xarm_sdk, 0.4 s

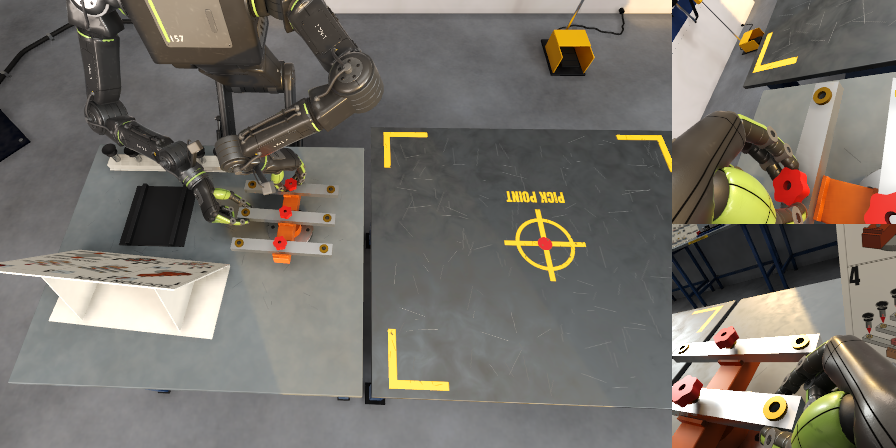R 431 107 81, 2 84 -54, 100 -3 -1, 13, tips 16 26 124, 17 65 125, 6 45 63, -10 43 56, -22 42 51. L 348 217 105, 0 0 -100, 63 -77 0, 25, tips 15 -26 124, 25 -68 126, 6 -66 125, -10 -43 56, -22 -42 51. Base. Camera 897 385 965, -45 -4 -89, -5 100 -3
right.set_servo_cartesian([430.8, 107.3, 81.1, -179.4, -57.2, 88.0])
right.set_gripper_position(119)
right.move_thumb(16.4, 26.4, 123.6)
right.move_index(16.7, 64.6, 125.0)
right.move_middle(6.4, 45.0, 62.5)
right.move_ring(-10.5, 43.0, 55.6)
right.move_little(-21.8, 41.5, 51.2)
left.set_servo_cartesian([348.2, 217.4, 104.7, 179.9, 0.1, 39.4])
left.set_gripper_position(225)
left.move_thumb(14.6, -26.5, 124.0)
left.move_index(24.6, -67.7, 125.6)
left.move_middle(6.3, -66.0, 125.4)
left.move_ring(-10.0, -43.1, 55.8)
left.move_little(-22.0, -42.1, 51.1)
base.move(0.0, 0.0, 0.0)

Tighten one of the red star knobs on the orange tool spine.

right.set_servo_cartesian([431.1, 106.8, 81.0, -179.2, -57.2, 87.9])
right.set_gripper_position(2)
right.move_thumb(20.1, 60.3, 109.7)
right.move_index(20.9, 32.5, 109.9)
right.move_middle(6.3, 45.0, 62.4)
right.move_ring(-10.7, 43.3, 55.2)
right.move_little(-20.9, 40.6, 51.9)
left.set_servo_cartesian([350.0, 215.9, 104.8, 179.6, 0.0, 62.4])
left.set_gripper_position(408)
left.move_thumb(14.7, -13.3, 124.1)
left.move_index(23.7, -80.8, 124.7)
left.move_middle(6.3, -81.1, 124.6)
left.move_ring(-10.0, -41.1, 59.8)
left.move_little(-21.0, -40.1, 54.1)
base.move(0.0, 0.1, 0.0)
